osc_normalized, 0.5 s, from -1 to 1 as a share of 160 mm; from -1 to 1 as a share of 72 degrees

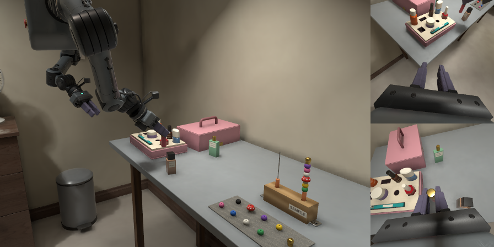R 333 -304 131, 73 9 -68, 12 -99 0, 18. L 141 103 147, 50 -54 -68, -73 -68 0, 29. Base. Camera -67 -1310 453, 43 87 -26, 90 -44 -1

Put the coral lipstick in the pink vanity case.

[0.118, 0.562, 0.272, -0.003, 0.004, 0.049, 1.00, 0.000, 0.000, 0.000, 0.000, 0.000, 0.000, 0.39, 0.000, 0.000, 0.000]
